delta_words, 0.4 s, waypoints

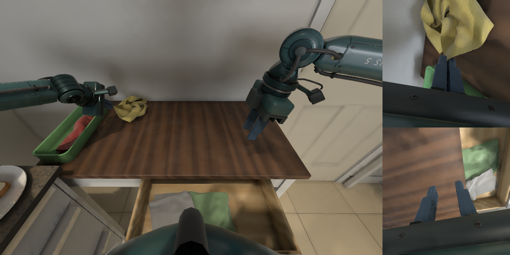R 162 281 301, -18 98 -1, 0 -1 -100, 30. L -334 343 516, 0 71 70, 0 70 -71, 2. Base. Head 0 42. Camera 1280, 0 67 74, 100 0 0

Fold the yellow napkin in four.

R right 0 L right 29 up 58 near 26 tipnear 7 tipright 1 open 1 B500500500
